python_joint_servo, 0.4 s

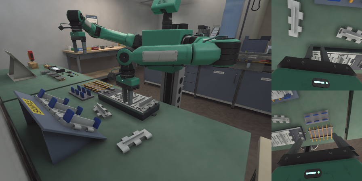R joints 114 56 -97 97 -75 101 -138, 576 -343 308, 0 0 -100, 0 -100 0, 110. L joints 91 34 -93 92 -89 87 52, 630 153 121, -1 0 -100, -11 -99 0, 26. Torso joints 604. Base. Camera 1035 563 409, -69 -62 -38, -66 75 0
right.servo_j([1.994, 0.977, -1.691, 1.700, -1.307, 1.767, -2.406])
right.gripper.move(0.110)
left.servo_j([1.584, 0.592, -1.622, 1.601, -1.558, 1.526, 0.900])
left.gripper.move(0.026)
torso.move(0.604)
base.move(0.000, 0.000, 0.000)

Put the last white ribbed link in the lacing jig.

right.servo_j([2.000, 0.973, -1.688, 1.694, -1.302, 1.775, -2.407])
left.servo_j([1.579, 0.644, -1.658, 1.369, -1.555, 1.493, 0.559])
torso.move(0.599)
